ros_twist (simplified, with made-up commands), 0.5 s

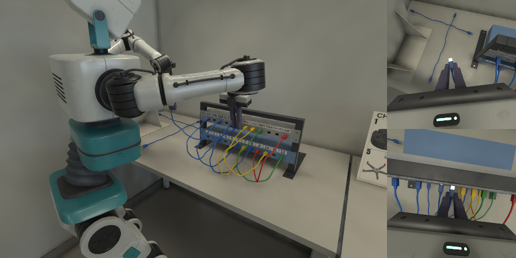R 584 -145 179, 25 6 -97, 25 -97 0, 13. L 433 157 230, 38 33 -87, 65 -76 0, 13. Base. Camera -152 -754 530, 58 73 -36, 78 -62 0

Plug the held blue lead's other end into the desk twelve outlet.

right_twist: {linear: {x: 0.024, y: 0.007, z: -0.002}, angular: {x: 0.00, y: 0.00, z: 0.00}}
right_gripper: {position: 0.000}
left_twist: {linear: {x: -0.001, y: 0.000, z: 0.000}, angular: {x: 0.00, y: 0.00, z: -0.02}}
left_gripper: {position: 0.000}
cmd_vel: {linear: {x: 0.000, y: 0.000}, angular: {z: 0.000}}
